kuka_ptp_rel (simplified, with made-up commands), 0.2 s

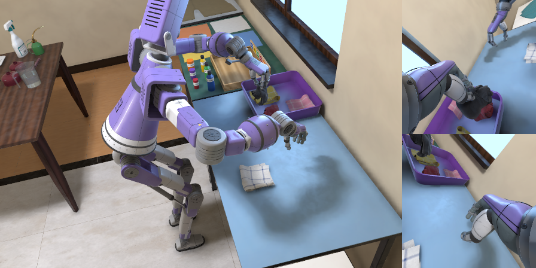R joints 99 82 -83 101 95 -41 -16, 506 -363 896, 3 1 -100, 87 50 3, 37, tips 15 21 124, 21 73 125, 4 73 125, -13 73 122. L joints 96 32 -67 111 57 -64 25, 519 -32 969, 10 -12 -99, -64 75 -16, 4, tips 14 -32 126, 22 -51 126, 4 -52 128, -13 -47 122. Torso joints 405. Base. Camera -12 -1253 1876, 13 74 -66, 95 -28 -13

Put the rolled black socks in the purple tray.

L: PTP_REL {A1 -0.30, A2 0.26, A3 0.61, A4 -1.65, A5 -2.55, A6 -0.26, A7 2.59}
L: GRIP(0.0)
